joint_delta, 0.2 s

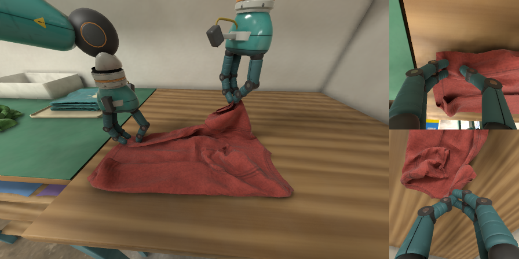R joints 89 37 -71 85 86 -89 31, 498 -59 140, 2 0 -100, 83 56 2, 0, tips 0 -2 145, 12 5 146, -12 4 147. L joints 72 57 -76 97 -100 76 -32, 462 214 23, 0 0 -100, 4 -100 0, 20, tips 0 19 146, 12 -18 146, -12 -18 146. Torso joints 483. Base. Head 6 36. Camera 195 9 255, 81 8 -58, 10 -100 0

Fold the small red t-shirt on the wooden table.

R488515503553507492510500t500527482i500479489m500478488 L499500500500500500499502t500501500i500499501m500500501
